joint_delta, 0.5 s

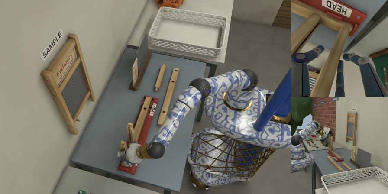R joints -41 64 35 55 -76 67 8, 561 498 138, 64 -7 -77, 16 99 4, 43, tips 0 -53 148, 11 13 146, -14 11 149. Torso joints 574. Base. Camera 304 959 1291, 18 -57 -80, -96 -28 -1

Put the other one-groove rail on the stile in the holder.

R499500500500500501500490t500505499i501494501m503496498 B500500500
